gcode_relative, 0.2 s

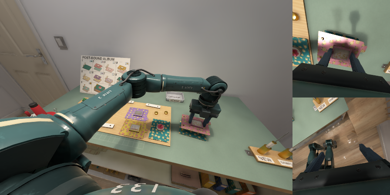R 304 -372 251, 0 0 -100, 0 -100 0, 110. L 513 -24 63, 0 0 -100, 17 -99 0, 55. Base. Head 29 36. Camera 106 42 452, 71 39 -59, 49 -87 0

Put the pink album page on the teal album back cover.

T2 G91 G1 X-0.1 Y-0.1 Z-7.6 A0.0 B0.0 C0.0 S44.9
